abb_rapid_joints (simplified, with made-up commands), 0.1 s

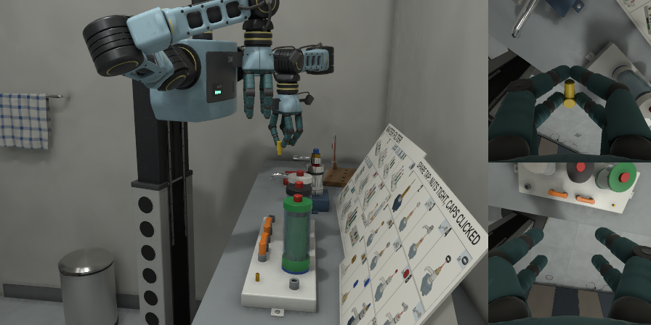R joints 130 79 -105 125 111 -106 111, 352 -304 349, -1 0 -100, 45 -89 0, 56, tips 19 -36 131, 19 36 131, -19 36 131, -19 -36 131. L joints 93 13 -90 111 -87 90 63, 332 -34 230, -1 1 -100, 82 -57 -1, 0, tips 18 7 131, 19 -6 130, -19 -14 131, -19 14 131. Torso joints 787. Base. Camera 698 -1167 464, -39 89 -24, 92 40 0
T_ROB_R: MoveAbsJ [130.2,78.9,-105.2,125.1,110.6,-105.6,111.2], v10, fine, tool0;
T_ROB_R: g_MoveTo 56.0;
T_ROB_R: Set_thumb [18.8,-36.2,130.6];
T_ROB_R: Set_index [18.6,36.0,130.8];
T_ROB_R: Set_middle [-18.6,35.7,130.8];
T_ROB_R: Set_ring [-18.6,-36.3,130.8];
T_ROB_L: MoveAbsJ [93.0,13.2,-89.6,110.7,-86.5,90.3,62.9], v10, fine, tool0;
T_ROB_L: g_MoveTo 0.0;
T_ROB_L: Set_thumb [18.2,7.2,130.6];
T_ROB_L: Set_index [18.6,-6.3,130.3];
T_ROB_L: Set_middle [-18.6,-14.1,131.0];
T_ROB_L: Set_ring [-18.6,13.9,130.8];
Set_torso [786.8];
Set_base [0.0,0.0,0.0];

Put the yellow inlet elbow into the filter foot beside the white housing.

T_ROB_R: g_MoveTo 56.9;
T_ROB_R: Set_thumb [18.8,-36.4,130.6];
T_ROB_R: Set_index [18.6,36.8,130.8];
T_ROB_R: Set_middle [-18.6,36.0,130.8];
T_ROB_R: Set_ring [-18.6,-36.9,130.8];
T_ROB_L: MoveAbsJ [91.8,5.8,-91.5,104.1,-88.6,88.6,75.2], v300, fine, tool0;
T_ROB_L: Set_thumb [18.2,5.8,130.2];
T_ROB_L: Set_index [18.6,-4.0,129.4];
T_ROB_L: Set_middle [-18.6,-9.6,129.9];
T_ROB_L: Set_ring [-18.6,9.4,129.4];
Set_base [-0.1,0.1,0.0];
